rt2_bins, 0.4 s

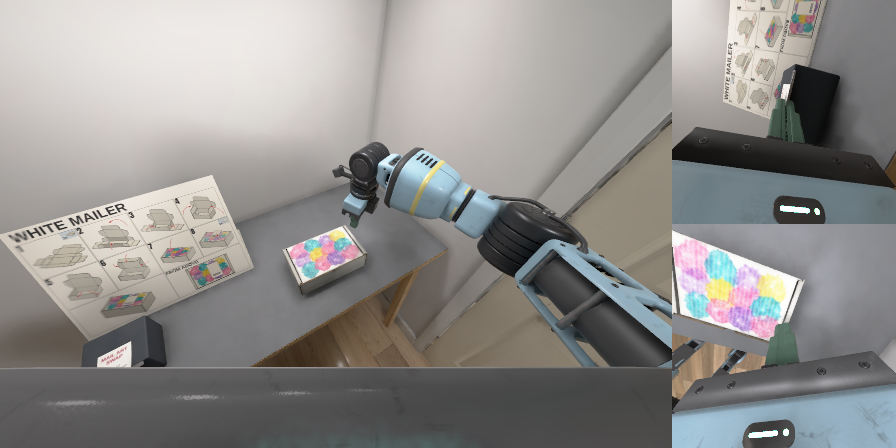R 571 -54 142, 4 10 -99, 86 -50 -1, 0. L 185 438 80, 96 26 -7, -6 -4 -100, 0. Base. Head 0 47. Camera 123 0 619, 68 0 -73, 0 -100 0

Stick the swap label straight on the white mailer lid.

0 128 128 128 128 128 128 255 137 116 168 122 136 128 255 128 128 128 128 128
